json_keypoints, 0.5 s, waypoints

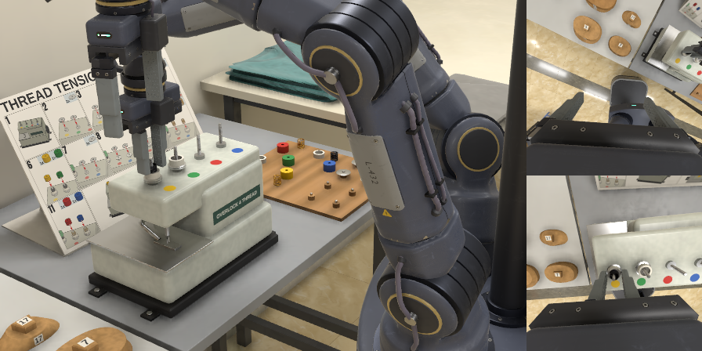R 534 -42 226, 0 0 -100, -35 -94 0, 27. L 424 223 430, 0 0 -100, 0 -100 0, 110. Base. Camera -12 1118 808, 27 -86 -43, -96 -28 -3
{"right": {"points": [533.6, -42.2, 346.4, 542.0, -20.4, 226.5, 525.9, -64.0, 226.4]}, "left": {"points": [424.7, 222.9, 549.7, 424.4, 157.8, 429.7, 424.4, 287.8, 429.7]}, "base": [0.0, 0.0, 0.000]}

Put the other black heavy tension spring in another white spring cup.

{"right": {"points": [526.6, -52.8, 378.3, 535.0, -31.0, 258.4, 518.9, -74.6, 258.3]}, "left": {"points": [424.4, 222.8, 549.7, 424.3, 157.8, 429.8, 424.3, 287.8, 429.7]}}
